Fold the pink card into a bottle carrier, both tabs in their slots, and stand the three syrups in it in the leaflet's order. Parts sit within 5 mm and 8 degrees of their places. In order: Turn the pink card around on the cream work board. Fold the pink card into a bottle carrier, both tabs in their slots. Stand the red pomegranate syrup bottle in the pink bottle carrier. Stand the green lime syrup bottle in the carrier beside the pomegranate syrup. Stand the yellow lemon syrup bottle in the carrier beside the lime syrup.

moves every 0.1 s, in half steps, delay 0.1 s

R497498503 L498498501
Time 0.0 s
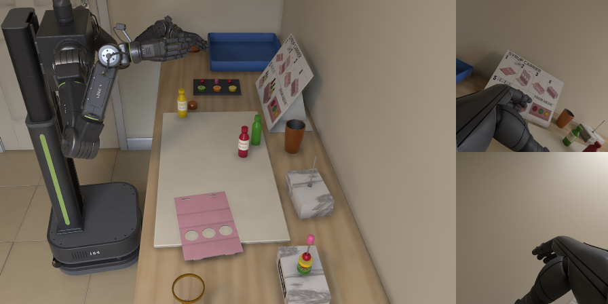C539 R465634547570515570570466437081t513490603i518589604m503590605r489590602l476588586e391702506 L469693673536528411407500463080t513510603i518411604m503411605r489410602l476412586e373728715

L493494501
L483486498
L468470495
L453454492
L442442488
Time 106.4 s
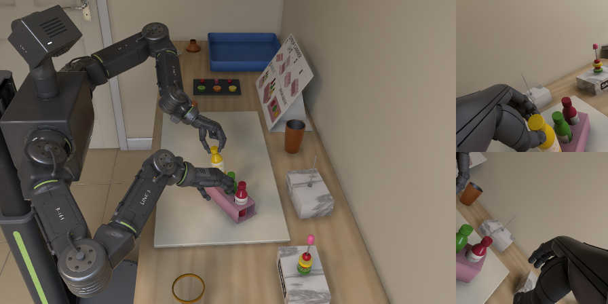C539 R500701455535594507590465527048t512509605i517569605m504569605r489570602l477572592e435681376 L496705508524590464403523493017t513478604i520448605m505448605r492464547l482465543e441652592

L493514501502500499500
L488508502
L490506500
L496506501500500503500
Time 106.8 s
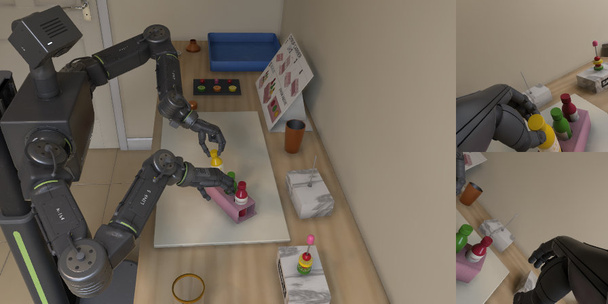C539 R500701455535594507590465527048t512509605i517569605m504569605r489570602l477572592e435681376 L495708508525590465403524493017t513478604i520448605m505448605r492464547l482465543e441653592

L508510501499500511500
L520516502499500518500
L528526503499500524500
L531536503498500527500
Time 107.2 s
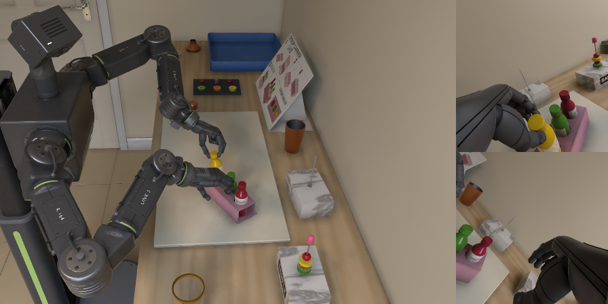C539 R500701455535594507590465527048t512509605i517569605m504569605r489570602l477572592e435681376 L496710508521591465402520493017t513478604i520448605m505448605r492464547l482465543e442654591

L528546503497500525500
L522550502498500520500e516512482
L514546502498500514500
L507536502
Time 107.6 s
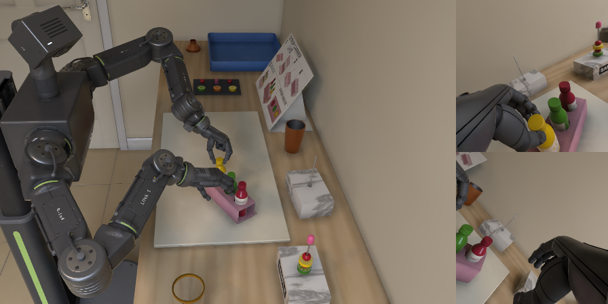C539 R500701455535594507590465527048t512509605i517569605m504569605r489570602l477572592e435681376 L501717508508593464400506493017t513478604i520448605m505448605r492464547l482465543e444655589

L501522502
L498512501t502486497i499509497m500504499
L498506501t501495499i500503499m500502499
L498504501t500501500i500499500m500499500
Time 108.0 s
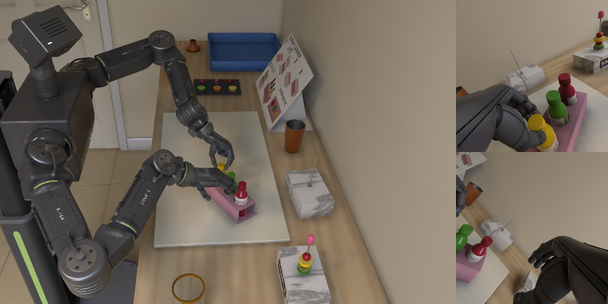C539 R500701455535594507590465527048t512509605i517569605m504569605r489570602l477572592e435681376 L502721508505593464400502493018t513478605i520448605m505448605r492464547l482465543e445657587

L498502501t500501500i499499500m500499500
L498498501t499502500i499498500m500498500
L498490501t500502500i500498500m500497500
L497478500t500505500i500493500m500493500r500501501l500500501
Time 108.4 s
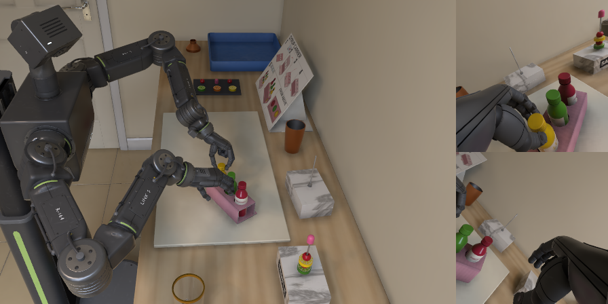C539 R500701455535594507590465527048t512509605i517569605m504569605r489570602l477572592e435681376 L502722508505593464400502493021t513480605i520445606m505446606r492464547l482465543e446657587

L497460503t500510500i500489500m500488500r500501504l500501503
L495444507502502496500t499500500i500498500m500497500r500501503
L494436515507504489500t500503500i500496500m500495500r500501506l501502504e482460512
L493434523513506482500t500505500i500494500m500493500e478462515
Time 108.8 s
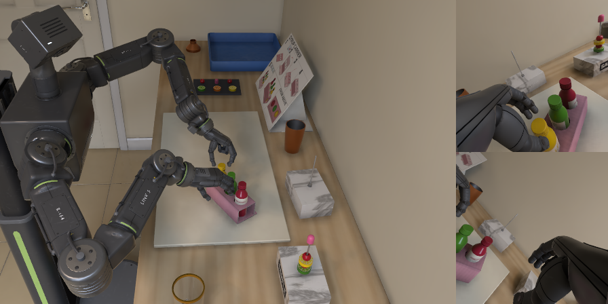C539 R500701455535594507590465527048t512509605i517569605m504569605r489570602l477572592e435681376 L502717508505593464400503493037t513487605i520437606m505437606r492465550l482466545e445654588

L490444536519506472500t500506500l500501503e473466521
L489454544522508464500
L487464551524510460500r500500501
L486468553526510459500l500500501
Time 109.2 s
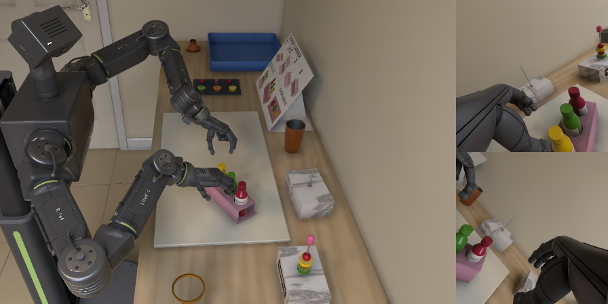C539 R500701455535594507590465527048t512509605i517569605m504569605r489570602l477572592e435681376 L501708513516595472401516497047t513490605i520431606m505431606r492466554l482467549e440649591

L487472551527510460500
L488474546524508463500
L490480536520508471500
L491486528515504477500
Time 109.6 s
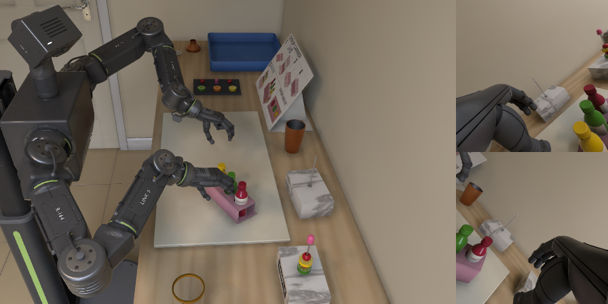C539 R500701455535594507590465527048t512509605i517569605m504569605r489570602l477572592e435681376 L500703521536592484407537507048t512491605i520431606m505430606r492466555l482467550e435649597

L495492517
hold
L498498504
hold
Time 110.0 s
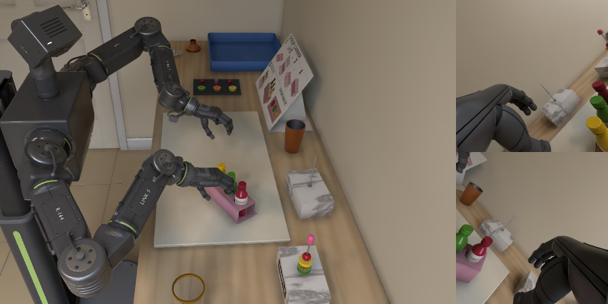C539 R500701455535594507590465527048t512509605i517569605m504569605r489570602l477572592e435681376 L500701525544589489412545511048t512491605i520431606m505430606r492466555l482467550e433650600

hold
hold
hold
hold
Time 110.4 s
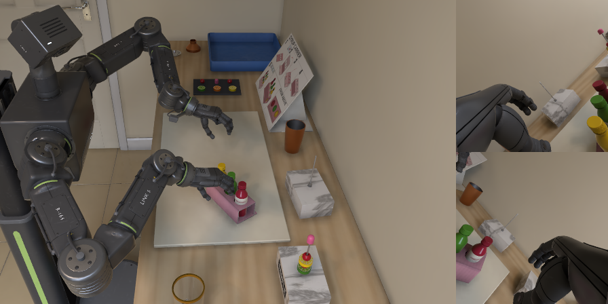C539 R500701455535594507590465527048t512509605i517569605m504569605r489570602l477572592e435681376 L500701525545589489412546511048t512491605i520431606m505430606r492466555l482467550e432650600

hold
hold
hold
hold
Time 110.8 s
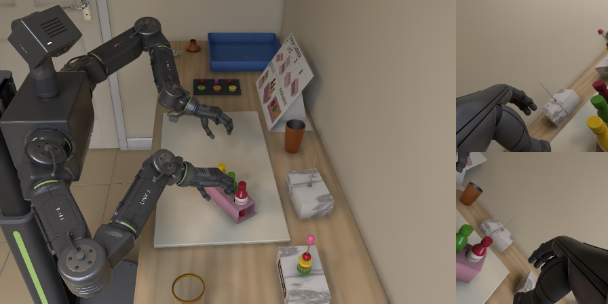C539 R500701455535594507590465527048t512509605i517569605m504569605r489570602l477572592e435681376 L500701525545589489412546511048t512491605i520431606m505430606r492466555l482467550e432650600

done
